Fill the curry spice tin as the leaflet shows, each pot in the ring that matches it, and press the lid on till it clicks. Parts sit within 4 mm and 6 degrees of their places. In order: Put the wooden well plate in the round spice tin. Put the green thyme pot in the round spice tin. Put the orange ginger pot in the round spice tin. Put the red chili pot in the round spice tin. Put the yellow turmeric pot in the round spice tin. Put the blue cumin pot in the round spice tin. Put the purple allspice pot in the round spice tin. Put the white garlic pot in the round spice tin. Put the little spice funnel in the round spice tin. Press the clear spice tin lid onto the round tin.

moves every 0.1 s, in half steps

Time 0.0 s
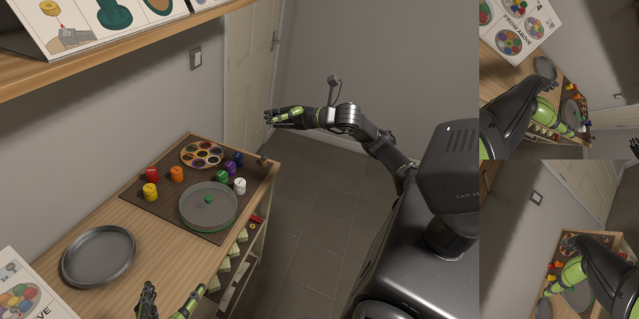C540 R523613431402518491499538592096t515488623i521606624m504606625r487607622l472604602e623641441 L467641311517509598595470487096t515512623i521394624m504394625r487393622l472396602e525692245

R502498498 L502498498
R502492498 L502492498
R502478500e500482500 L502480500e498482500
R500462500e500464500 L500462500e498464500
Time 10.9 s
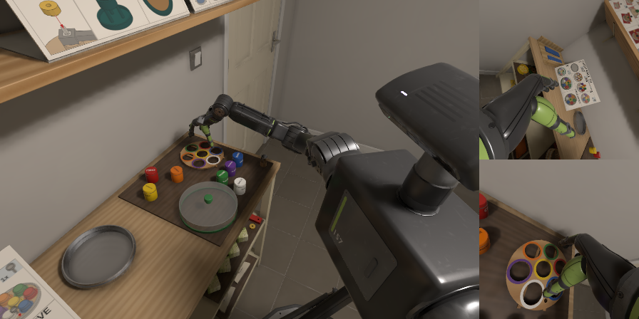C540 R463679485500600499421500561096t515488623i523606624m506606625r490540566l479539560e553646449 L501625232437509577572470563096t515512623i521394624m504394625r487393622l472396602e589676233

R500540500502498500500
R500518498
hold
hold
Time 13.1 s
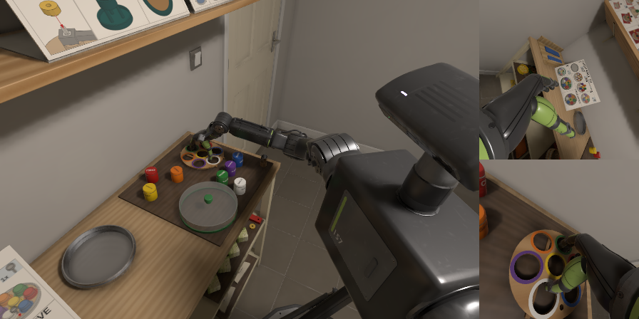C540 R462695484500600500420500560079t515499624i524593625m506592626r490540566l479539559e554651446 L501625232437509577572470563096t515512623i521394624m504394625r487393622l472396602e589676233

Rt500515502i500491501m500499500l501500497
R500494498m500497500r500500497
R500476496t501514501i500490501m500494500r500500497l501501497
R497454490500496500500r500500497
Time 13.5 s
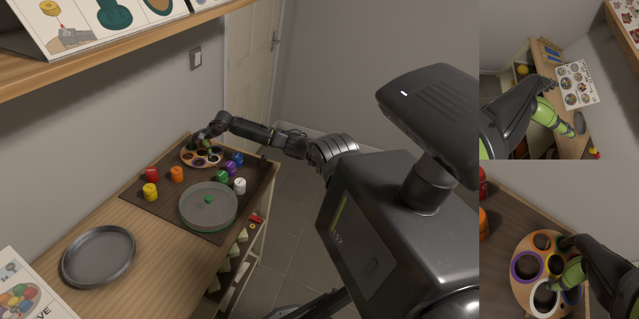C540 R462692484500600500420500560077t515501625i524593626m507593626r490540562l479539556e554651446 L501625232437509577572470563096t515512623i521394624m504394625r487393622l472396602e589676233

R484438466500488500500l500500498
R472434443500480500500r500500497l500500498
R462448425500474500500
R455466414500472500500r500501497l500501498
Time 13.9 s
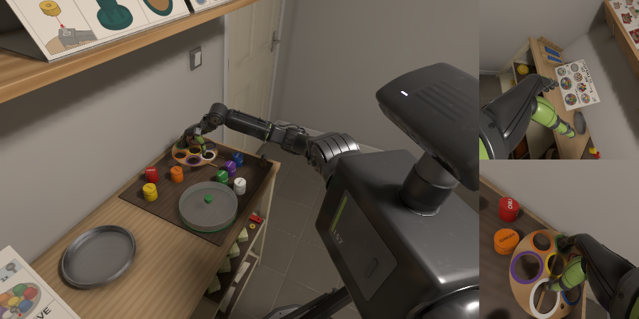C540 R455680471500600500411500546077t515501625i524592626m507593626r490540559l479540554e551647448 L501625232437509577572470563096t515512623i521394624m504394625r487393622l472396602e589676233

R454482410500470500500
R454490410500468500500
R454492408500468500500t502514500m499495499r500501499l500501498
R454492408500468500500
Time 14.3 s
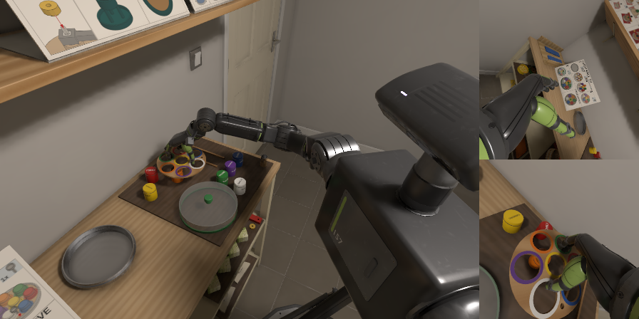C540 R445678451501600501403500524077t515501625i524592626m507592625r490541557l478541552e544644449 L501625232437509577572470563096t515512623i521394624m504394625r487393622l472396602e589676233

R454494408498468502500
R452492408498468502500r500501499l500501500
R454492408500468502500
R454494408500468500500
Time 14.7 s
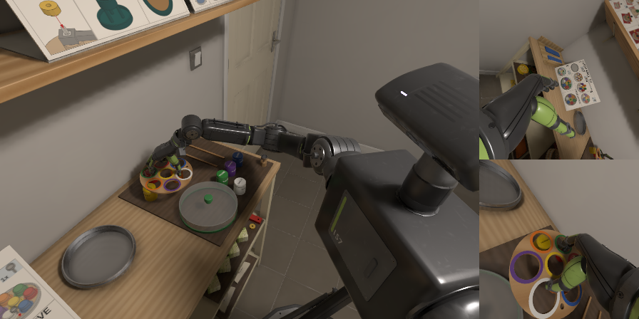C540 R434678431500600501400500499077t516500624i524592626m507592625r490542556l478542551e533643446 L500625232437509577572470563096t515512623i521394624m504394625r487393622l472396602e589676233

R454496408498468500500
R454494408498468502500
R454494408500468502500
R454492410500468502500
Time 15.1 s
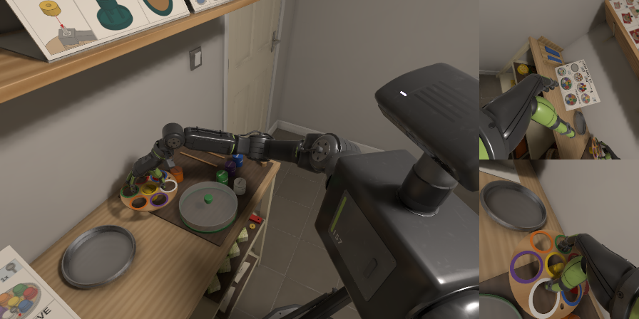C540 R424677410500600501403501475077t516500624i524592626m507592625r490542556l478542551e519647436 L500625232437509577572470563096t515512623i521394624m504394625r487393622l472396602e589676233

R454492410500468502500
R456494408500470500500
R458504413500470500500
R459514419498472502500
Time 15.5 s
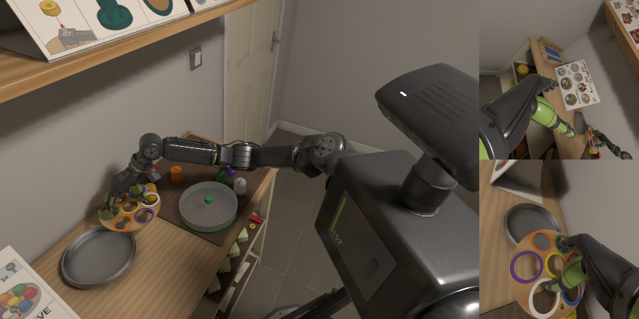C540 R413678391501600500412501452077t516500624i524592626m507592625r490542556l478542551e505647423 L500625232437509577572470563096t515512623i521394624m504394625r487393622l472396602e589676233

R474526447498482502500
R489532475500492502500
R499522494
hold
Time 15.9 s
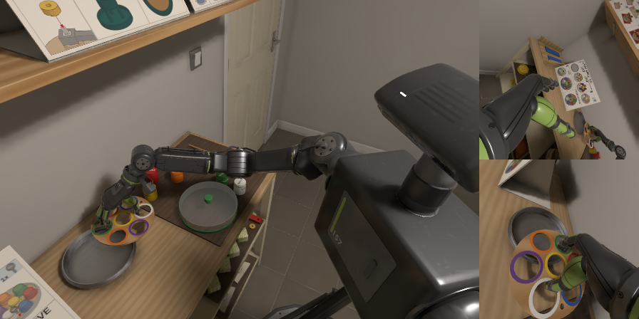C540 R410683385500600500415500447077t516501624i524592626m507592625r490542556l478542551e502648417 L500625232437509577572470563096t515512623i521394624m504394625r487393622l472396602e589676233

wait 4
Rt500514500m498495500r499501499
hold
hold
R495498487500498498500
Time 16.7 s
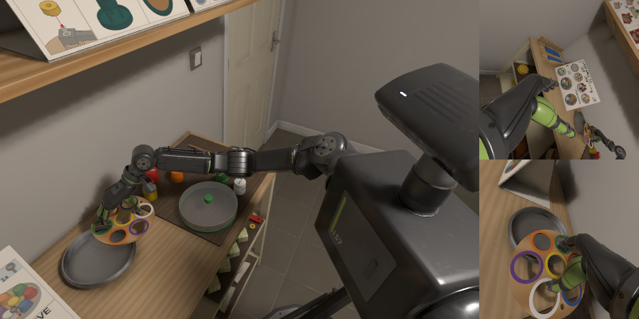C540 R410683385500600500415500447077t515500624i524592626m506592625r490543556l478542551e502648417 L500625232437509577572470563096t515512623i521394624m504394625r487393622l472396602e589676233

R485500470
R476502449500500496500
R469506434502500496500
R466508428504500496500
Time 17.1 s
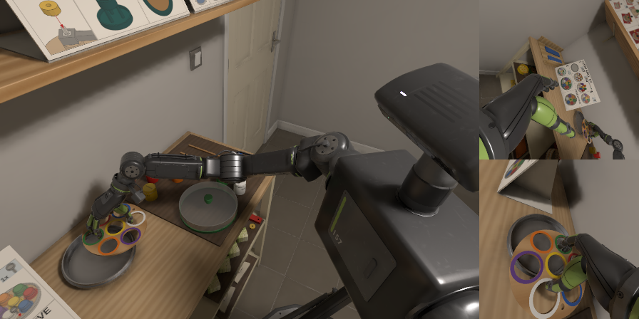C540 R405685375503600501416503447077t515500624i524592626m506592625r490543556l478542551e495646407 L500625232437509577572470563096t515512623i521394624m504394625r487393622l472396602e589676233

R466510430504500496500
R474508443504500496500
R482508460504500498500
R492516481
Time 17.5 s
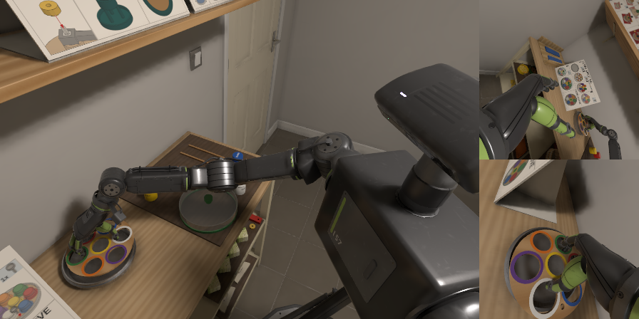C540 R399687363506600504416507447077t515500624i524592626m506592625r490543556l478542551e488641394 L500625231437509577572470563096t515512623i521394624m504394625r487393622l472396602e589676233

R499524494
R498518496
R495508489
R497506492496500504500
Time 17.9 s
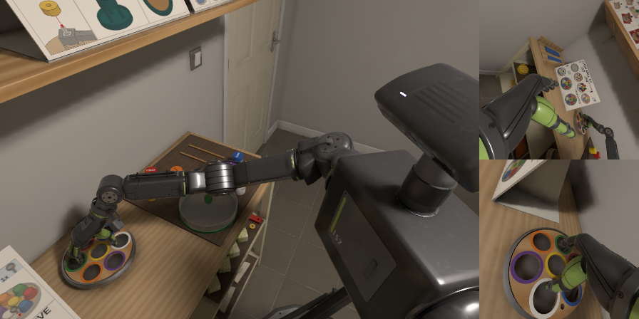C540 R398691361506600504416507447077t515500624i524592626m506592625r490543556l478542551e487640390 L501625232437509577572470563096t515512623i521394624m504394625r487393622l472396602e589676233

R502512498491500505500
R504516502489500507500t500515501i501492500m499497500
R504516502491500505500
R502508502494500503500
